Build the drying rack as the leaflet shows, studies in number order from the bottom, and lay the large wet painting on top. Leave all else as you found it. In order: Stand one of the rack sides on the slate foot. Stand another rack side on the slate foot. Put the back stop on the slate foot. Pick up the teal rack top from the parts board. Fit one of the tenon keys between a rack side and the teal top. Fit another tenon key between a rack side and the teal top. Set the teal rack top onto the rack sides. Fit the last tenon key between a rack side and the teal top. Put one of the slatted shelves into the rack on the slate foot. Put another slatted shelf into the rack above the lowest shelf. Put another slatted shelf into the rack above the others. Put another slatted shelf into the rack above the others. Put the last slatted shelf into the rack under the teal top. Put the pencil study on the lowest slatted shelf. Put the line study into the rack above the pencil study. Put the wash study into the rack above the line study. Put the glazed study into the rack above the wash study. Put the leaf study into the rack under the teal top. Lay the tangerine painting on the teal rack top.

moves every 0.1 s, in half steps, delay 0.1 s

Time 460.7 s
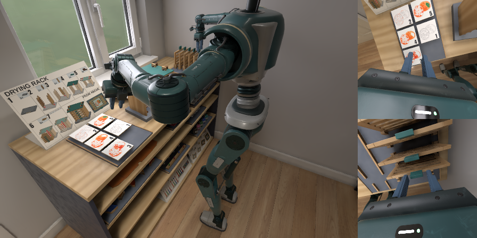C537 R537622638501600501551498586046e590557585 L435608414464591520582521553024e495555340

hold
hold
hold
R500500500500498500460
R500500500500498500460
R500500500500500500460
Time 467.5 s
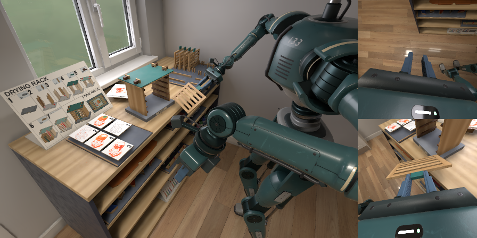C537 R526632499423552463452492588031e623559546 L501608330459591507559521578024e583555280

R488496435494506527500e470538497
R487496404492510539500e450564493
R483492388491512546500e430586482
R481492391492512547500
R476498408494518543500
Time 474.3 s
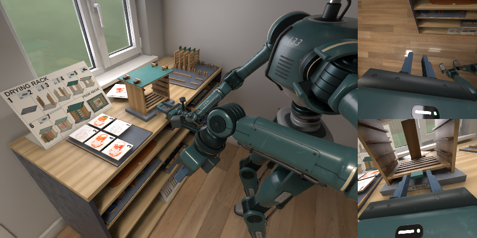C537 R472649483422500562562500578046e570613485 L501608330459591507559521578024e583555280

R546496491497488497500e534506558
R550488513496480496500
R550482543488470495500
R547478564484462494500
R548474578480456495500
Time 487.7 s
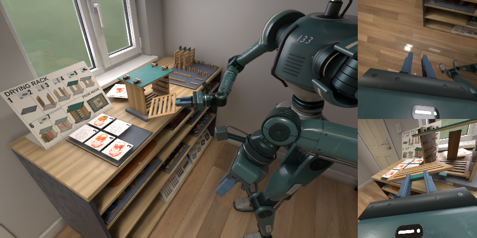C537 R494629458400505506506497600031e581608524 L526608320459591499544521588024e615555287

R506526511509550517500
R508524512506550517500
R509522511504546517500e489526414
R509520511501540517500
R508514510499532513500
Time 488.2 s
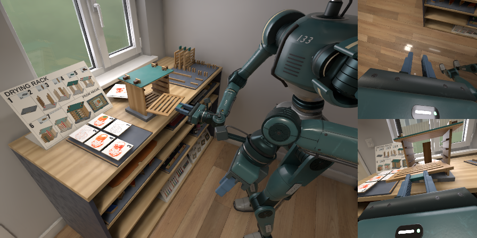C537 R496636460414488549550495586031e579620498 L526608320459591499544521588024e615555287

R507512507499526510500
R504508504499518507500
R502506504497510506500
R500502503499504504500
hold
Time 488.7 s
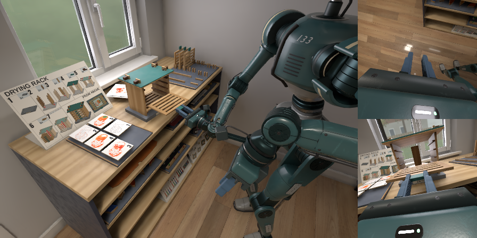C537 R498639462425483564565500576031e577622485 L526608320459591499544521588024e615555287

hold
hold
R496500502
R493500502500502500500
R492500503
R490500505
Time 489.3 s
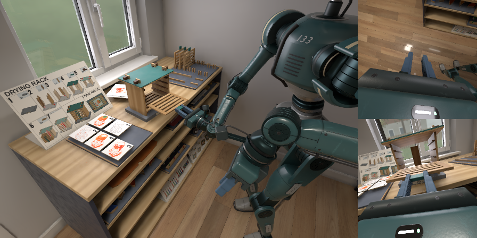C537 R497639462426482565566501575031e577622485 L526608320459591499544521588024e615555287

R490500508501500501500
R489500506
R490500505
R489498503
R490498505
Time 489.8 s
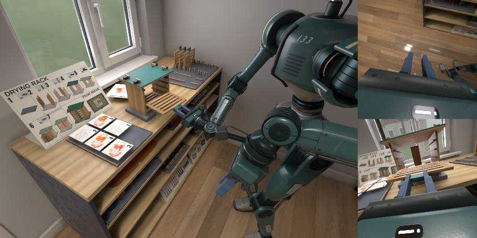C537 R494639464426482565566501575031e576621484 L526608320459591499544521588024e615555287

R490498505
R493500507500498500500
R493500510500496500500
R496500510500494500500
R499500507
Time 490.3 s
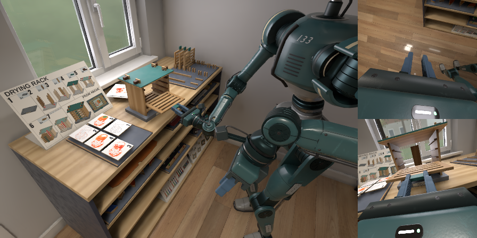C537 R492639466425482564565501576031e575621486 L526608320459591499544521588024e615555287

R500500506
hold
hold
hold
R496500504501498501500
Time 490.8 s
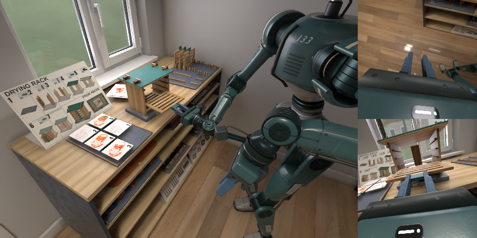C537 R492639467424482563564501577031e575621488 L526608320459591499544521588024e615555287

R492500509
R482500516500498500500
R474500525500498500500
R462500536
R454502539500498500500
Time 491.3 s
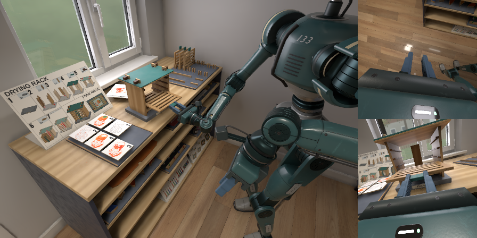C537 R487639471423482561562501578031e574620490 L526608320459591499544521588024e615555287

R450502541
R450502541
R452502538
R456500533
R466502526
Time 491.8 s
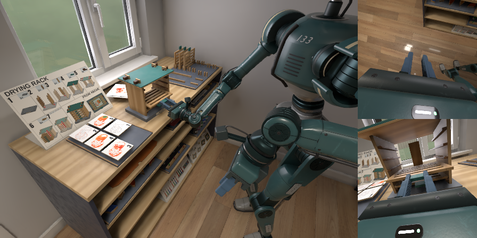C537 R474640482423482561562501579031e569616491 L526608320459591499544521588024e615555287

R474502520
R484502512
R489500509
hold
hold
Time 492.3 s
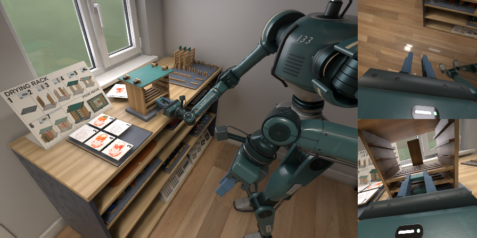C537 R469640486423482561562501579031e566614489 L526608320459591499544521588024e615555287

hold
R500500500500500500515
hold
hold
hold
R504500496
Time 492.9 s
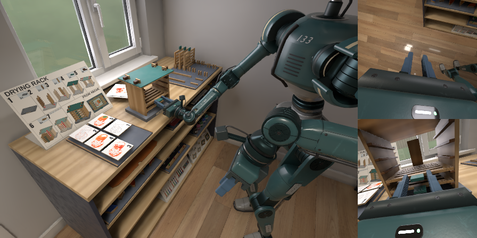C537 R469640486423483561562501579046e566614489 L526608320459591499544521588024e615555287

R511502491
R522504485
R531504477500498500500
R538492475500494500500
R540472482500490500500
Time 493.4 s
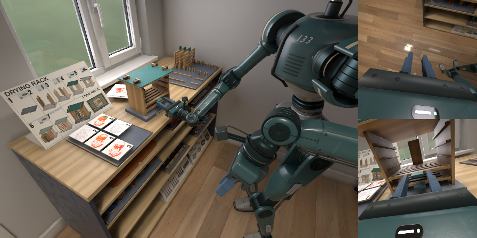C537 R473641482422483560561501579046e568616490 L526608320459591499544521588024e615555287

R535448494499482501500e527494581
R527424509497476500500
R524404519496470499500
R520390523496466502500
R520388526494466503500
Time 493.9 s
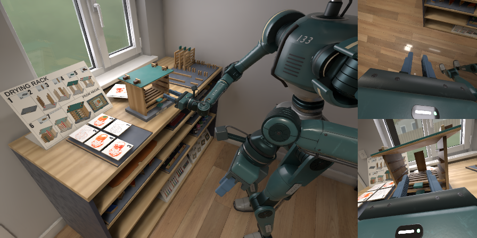C537 R481628481414484548549502587046e576613512 L526608320459591499544521588024e615555287

R517388526493466502500
R516392530493468502500e530418595
R513404536493470499500
R507426549496474496500
R499450567498478490500
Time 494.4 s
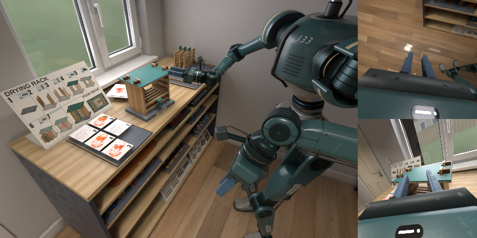C537 R486596490403486518517508598046e584593539 L526608320459591499544521588024e616555287

R489476587503482484500
R481500601508484480500
R477514612509486476500
R477518612509486476500
R476516610509484476500
